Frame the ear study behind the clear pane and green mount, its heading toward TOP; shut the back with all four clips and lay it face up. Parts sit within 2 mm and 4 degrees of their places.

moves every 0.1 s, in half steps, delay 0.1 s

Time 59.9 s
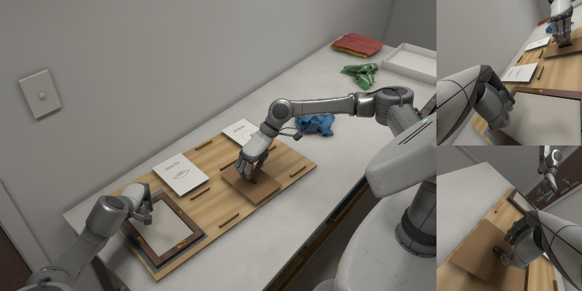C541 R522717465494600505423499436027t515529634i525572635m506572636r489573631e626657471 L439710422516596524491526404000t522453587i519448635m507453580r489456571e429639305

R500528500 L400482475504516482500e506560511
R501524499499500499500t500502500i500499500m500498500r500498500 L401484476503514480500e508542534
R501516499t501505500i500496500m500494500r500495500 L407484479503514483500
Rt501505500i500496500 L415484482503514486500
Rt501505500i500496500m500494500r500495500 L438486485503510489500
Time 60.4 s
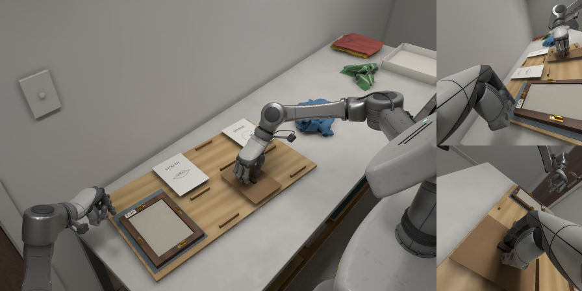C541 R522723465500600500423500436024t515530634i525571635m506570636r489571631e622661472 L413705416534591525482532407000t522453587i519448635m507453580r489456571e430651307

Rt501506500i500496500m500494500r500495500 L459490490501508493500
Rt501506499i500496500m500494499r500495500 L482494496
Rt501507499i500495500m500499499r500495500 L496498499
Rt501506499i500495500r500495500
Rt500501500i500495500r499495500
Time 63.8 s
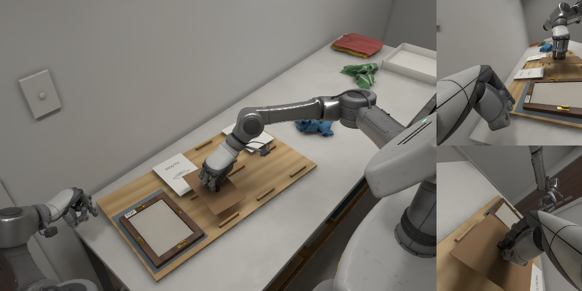C541 R488710444480597511425492434009t516537634i525562635m506562635r489560631e599659472 L404703414541588524479534409000t522452587i519448635m507453580r489456571e432655318

R412504441500498500500t500519493
R413508442500498497500t500519493
R414510444499500493500t500519493
R414510444499500493500t499519493
R416510445497500491500t499519493
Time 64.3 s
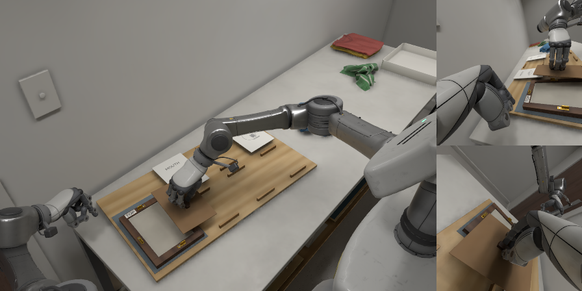C541 R465712430482598511426493433009t516537634i525562635m506562635r489560631e573660466 L403703414541588524479534409000t522452587i519448635m507453580r489456571e432655317

R428510453499498493500t499519493 L504498499
R448508464499498496500t499519493
R471504478499500499500t499519493
R489500491t499519494m500493497
Rt499519493i498490496
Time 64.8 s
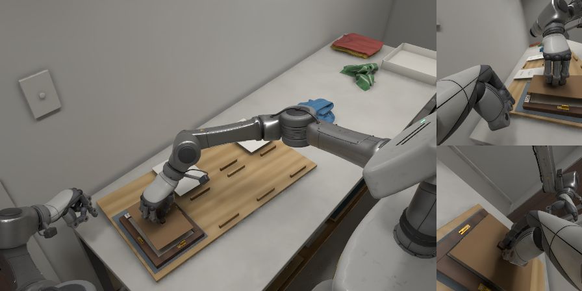C541 R449715419488599508426497433009t516537634i525562635m506562635r489560631e554661455 L403704414541588524479534409000t522452587i519448635m507453580r489456571e432655317

R503496500501500501500t499519493
Rt499519493
R503502500t499519494
R503510500t499519494
R503514500499500499500t499519494
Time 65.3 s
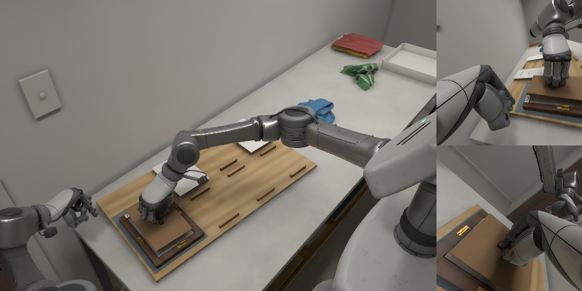C541 R448715419487599509426497433009t516537634i524562635m506562635r489560631e553661455 L403704414541588524479534409000t522452587i519448635m507453580r489456571e432655317

R501516501t499519493
R503514500499500499500t498519493
R503510500t498519493
R504506501t498519493
R504504501t498519493
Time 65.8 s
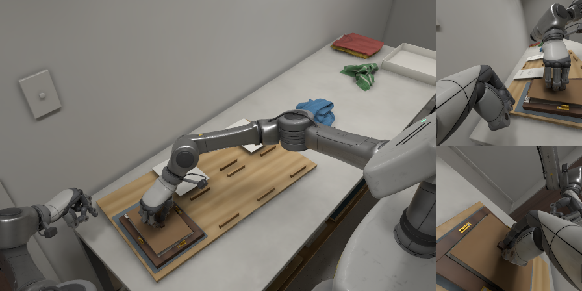C541 R448719419489599508426497433009t516537634i524562635m506562635r489560631e553663454 L403704414541588524479534409000t522452587i519448635m507453580r489456571e432655317

R507502501t498519493
R507500501501500499500t498519493
R506500500503500497500t498519493 L510500504
R501500496503500494500t498519493 L520504517
R501502496500500494500t498519493 L532510533
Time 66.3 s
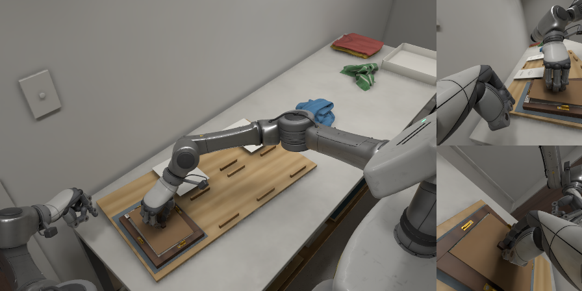C541 R449721420490599509426498433009t516537634i524562635m506562635r489560631e553664454 L404704414541588524479534409000t522452587i519448635m507453580r489456571e432655317

R503502494499500496500t498519493 L543514544
R504502496497500497500t497519493m500493496 L549518550
R503500497494500497500t497519493 L550518551500500500500
R503502500494500497500t498510497i500495498m500497498r500499500 L549518550
Rt500501500i500501500m499500500r500499500 L547518551
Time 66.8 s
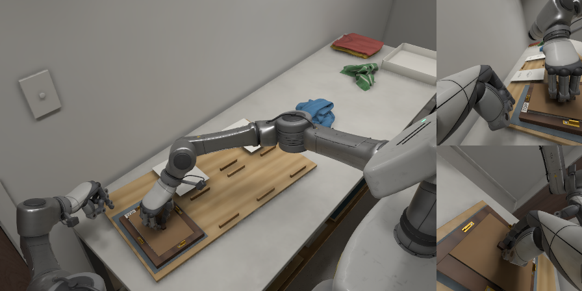C541 R449722419494600506426500433009t516537634i524562635m507561635r489560631e551664452 L415709427541588523479534408000t522452587i519448635m507453580r489456571e434658324

R501502501497504497500t500499500r500501500 L547518551
R501512504492508491500m500501500 L548518549
R500522506490510490500i500501500r500502500 L539522537
R503530503494506494500t500500499m500502500 L524526521
R504534501t499496500i500505500m500505500r500505500 L510524510
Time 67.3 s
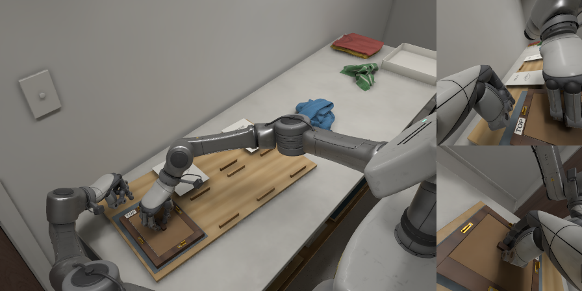C541 R449723419499600501423500436013t516534634i524564635m506563635r489562632e550665451 L424714438541588523478534408000t522452587i519448635m507453580r489456571e438661331

R504534501t499495500i500506500m500506500r500510500
R504534501t499495501i500508501m500506501r500508499
Ri501508502m500505501r500503500
Ri501506502 L500500500
Rt499499501i501504501m500502501
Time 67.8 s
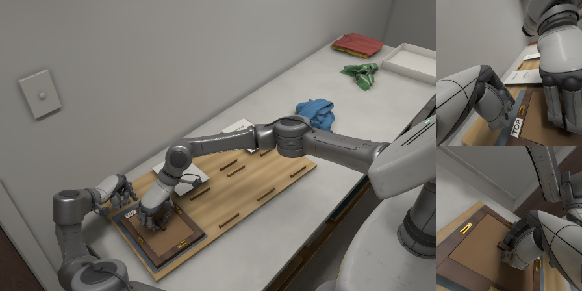C541 R449724419500600501423500437017t516534633i524566634m506568634r489571632e549666450 L426717439541588523479534409000t522452587i519448635m507453580r489456571e439664334

Rt500503500i500501501m500499501
Rt500508499i500499500m500498500 L497502500
Rt500510498i500498500 L496502501
Rt500509499
Rt500507499
Rt500506499i500499500
Rt500503500i500500501m500501501
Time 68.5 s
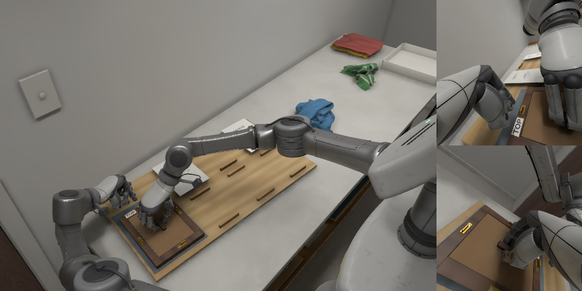C541 R449723419500600501422501437015t516535633i524566634m506566634r489570632e549666450 L425717439541588523479534409000t522452587i519448635m507453580r489456571e440664334

Rt500502500 L501508499
Rt500501500i500501500m500502500 L501522499
Rt500501500 L501530499
Rt500500501i500502501m500502501 L501528499
Rt500503501i500500501m500501501 L504518493
Rt500507499i500498500m500499500 L507508487
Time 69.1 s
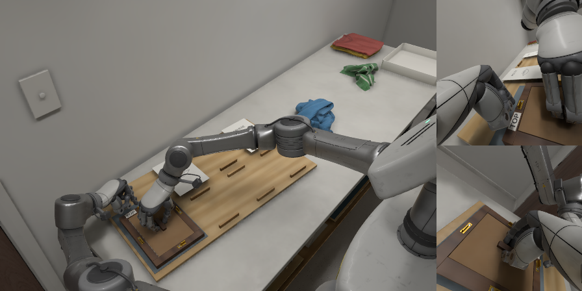C541 R449724419500600501423501437016t516535633i524566634m506567634r489570632e549666450 L426722439541588523479534409000t522452587i519448635m507453580r489456571e441667335

Rt500505499i500499500m501500500 L509502483
Rt500503499i500501500m500501500 L510500485
Rt500502500 L514500486
Ri500501501 L516500490i500502499
Rt500504500i500500501 L518500496
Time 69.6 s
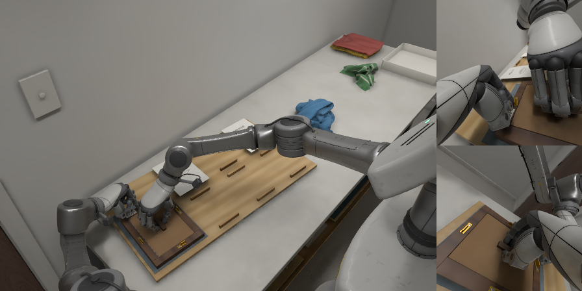C541 R449724419500600501423501437016t516534633i524566634m506567634r489570632e549666450 L428723435541588524479534408000t522452587i518446635m507453580r489456571e438667328

Rt500505499i500499500m500500501 L518500499i501503499
Rt500505499 L521500502499502499500i501505498
Rt500505499 L523500506i500502499
Rt500505500i500500501 L518500510i500501500
L514502511
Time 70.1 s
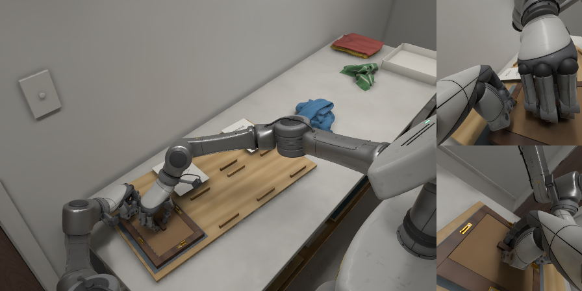C541 R448724419500600501423501437016t516534633i524565634m506567634r489570632e549666450 L432723435541588523479534408000t522452587i519453632m507453580r489456571e437666327

L510502510i499497502
Rt500504500i500502500m500501500 L511502509
Rt500502500 L504500499i499494502
Ri501503501m500502501 L496500487i499492503
Rm500501501 L490488484500500500500i499492503
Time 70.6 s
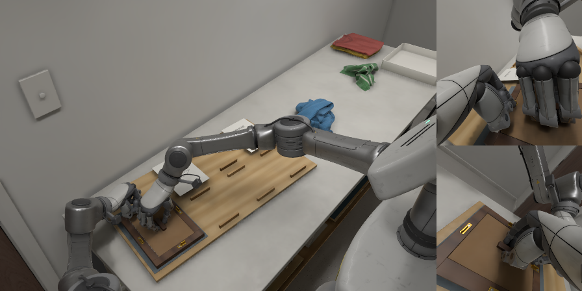C541 R448723419500600501423501437016t516534633i524565634m506567634r489570632e549665450 L433723436541588523479534408000t522454587i520455632m507453580r489456571e437666327

Rt500502500i500501501 L487472487500498500500i499493502
Rt500502500 L480466483500490497500i499497501
Ri500502501 L471474473499478493500
Rt500501501 L462486461496470490500
L464494454496468487500
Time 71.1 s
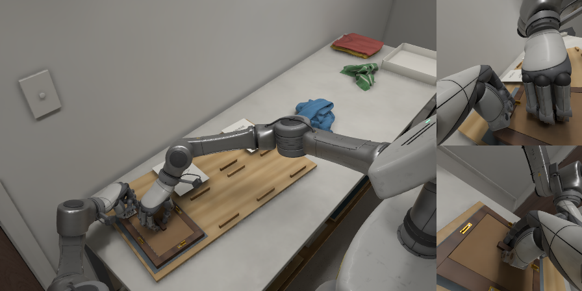C541 R448723419500600501423500437016t516534633i524565634m506568635r489570632e549666450 L428717431541588526486534407000t522453587i519448634m507453580r489456571e434662319

Rt500500501 L474498450497466489500
Ri500503501 L486500446497466489500
Rt500499501 L505502439497468489500
Rt499498501m500502501 L525504434497468489500
L536504431497468489500
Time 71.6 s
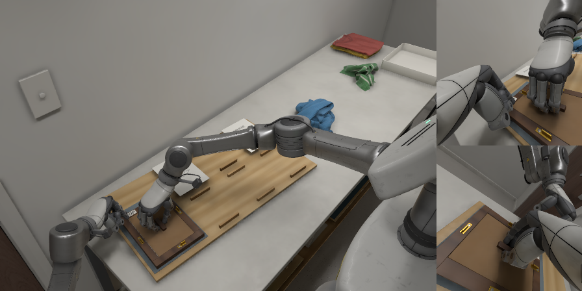C541 R448723419500600501423501437016t516534633i524565634m506568635r489570632e549666450 L423716418540584535517531406000t522453587i518448635m507453580r489456571e430659298

Ri501504501 L542504431497470489500
L536506442497476491500
L529506458497482494500
L516504479499490496500
L507502493
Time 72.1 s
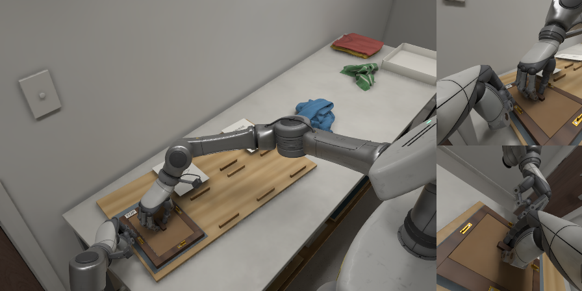C541 R448723419500600501423501437016t516534633i524566634m506568635r489570632e549666450 L432717402537582543542526413000t522453587i518448635m507453580r489456571e431656278

hold
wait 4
L500502503
hold
hold
L499512501
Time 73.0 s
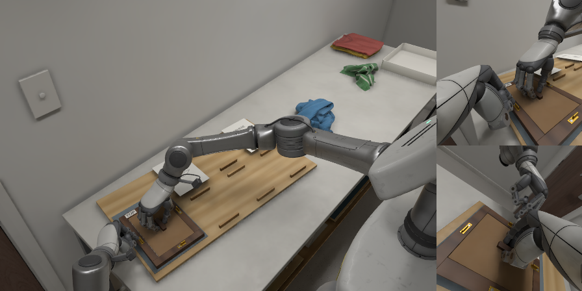C541 R448723419500600501423501437016t516534633i524566634m506568635r489570632e549666450 L433717402537582543543526414000t522453587i518448635m507453580r489456571e432656276

L499524501
L501530501
L503526503
L504516507500498500500
L508506511
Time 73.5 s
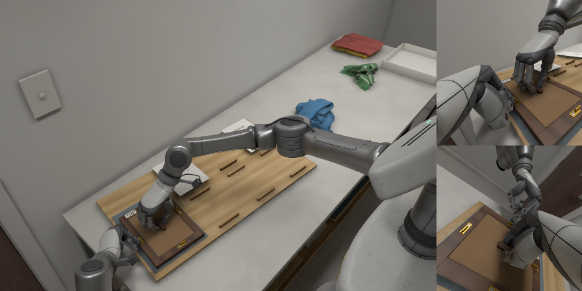C541 R448723419500600501423501437016t516534633i524566634m506568635r489570632e549666450 L433723402537582543543526414000t522453587i518448635m507453580r489456571e432661277

L513502516
L514500517
L518500521i500499500
L520502526
L517500526
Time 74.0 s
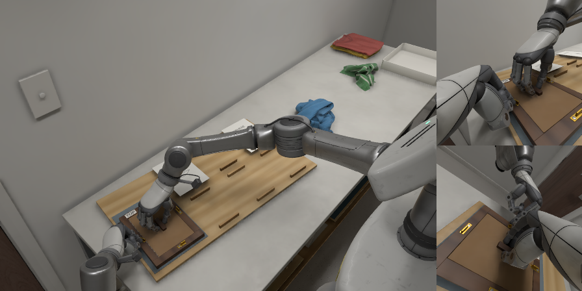C541 R448723419501600501423501437016t516534633i525565634m506567635r489570632e549665450 L435723405537582544544526414000t522453587i519453633m507453580r489456571e432661279

L510500524i499493502
Ri500503501 L503500523i499491503
Rt500499501 L498500521i498491503
L496502521i498489504
L493502521i498488504
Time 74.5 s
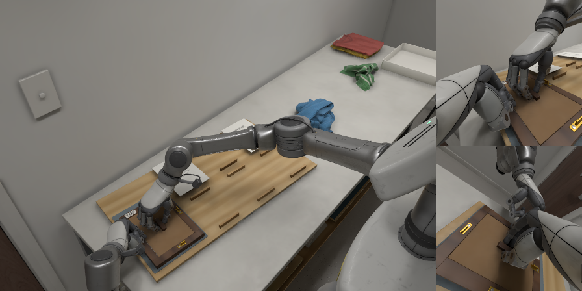C541 R448723419500600501423501437016t516534633i524566634m506568635r489570632e549666450 L436723409537582544544526414000t522454587i520457631m507453580r489456571e431661283

L493500518i497485505
L494500511i497485506
L504498496i497483507
L514496480i496481508
L514482480i497480507
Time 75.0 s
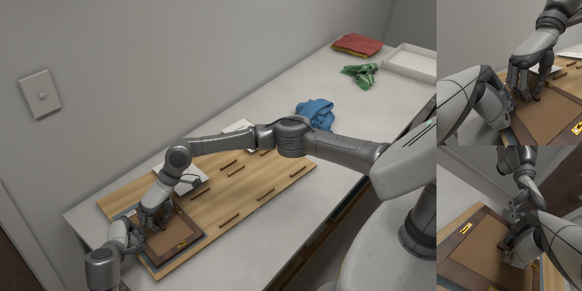C541 R448723419500600501423501437016t516534633i524566634m506568635r489570632e549666450 L436723409537582543544526414000t522453587i520455632m507453580r489456571e431661285

L512468483500500503500i497483505
R504534501499500501500 L517466466498502513500i498488503
L532472444500502523500i499500500
L553484440498502530500i501506499
L568492456500502531500i501509498e500462480
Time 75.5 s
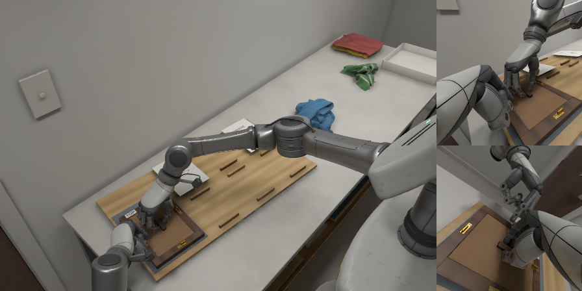C541 R448723419500600500423500437016t516534633i524566634m506568635r489570632e549666450 L442716399528586544541531414000t522453587i517438637m507453580r489456571e431653276

L579498487498502527500i501509498e493470515
L582502509498502521500
L585504521498502518500
L578504522497502517500
L562504518498502513500
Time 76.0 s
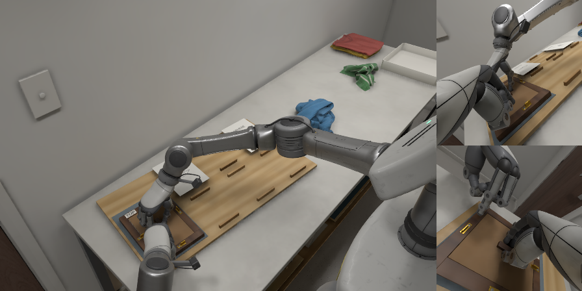C541 R448723419500600501423501437016t516534633i524566634m506568635r489570632e549666450 L461716398509590543532538413000t522453587i519448634m507453580r489456571e430649279

L544504513498502510500e495504544
L523502506
hold
hold
hold
L499514501
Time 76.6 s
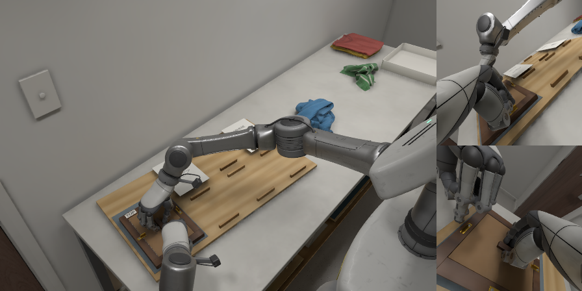C541 R448723419500600501423501437016t516534633i524566634m506568635r489570632e549666450 L469717400504591542529539413000t522453587i519448634m507453580r489456571e429650288

L499526501
L499530501
L499526504
L493516510
L488508517499500499500
